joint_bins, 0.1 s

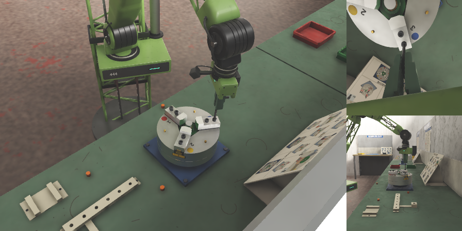R joints -16 26 97 0 56 112, 786 212 186, 0 0 -100, -100 10 0, 6. Torso joints 567. Base. Camera 1393 -103 838, -67 19 -72, 25 97 2

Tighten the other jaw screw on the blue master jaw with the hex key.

128 128 127 128 130 120 0 128 128 128 128
